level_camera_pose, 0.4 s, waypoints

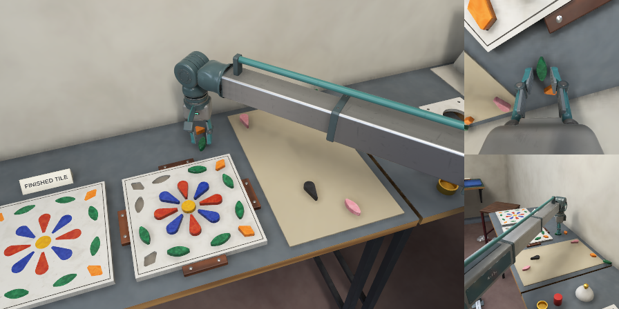R -116 748 835, 0 100 0, -99 0 12, 32. Base. Camera 780, -3 70 71, 100 4 0
R471687459500600500401500512032 B500500500

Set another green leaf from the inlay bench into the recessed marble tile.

R471690459
